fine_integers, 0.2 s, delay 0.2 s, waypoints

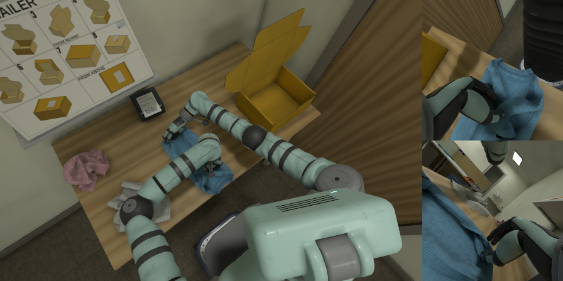R 608 -13 30, -3 43 -90, -6 90 43, 22, tips 13 22 104, 18 56 106, 3 57 106. L 401 -57 39, 10 49 -86, 17 85 50, 22, tips 13 -22 104, 18 -57 105, 3 -57 105. Base. Camera 196 116 897, 32 -28 -91, -60 -80 3
60767,-1338,3011,1070,-30469,-6902,2215,1297,2190,10417,1760,5644,10572,350,5688,10558,40112,-5737,3937,2947,29693,8010,2214,1301,-2199,10440,1776,-5651,10505,346,-5694,10523,0,0,0

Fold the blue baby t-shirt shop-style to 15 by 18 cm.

59864,-3050,7443,-74,-30958,-5504,2267,1289,2099,10453,1763,5637,10574,341,5732,10514,39927,-5593,8389,2135,30332,6841,2206,1270,-2140,10423,1794,-5735,10485,315,-5736,10529,6,-35,-3
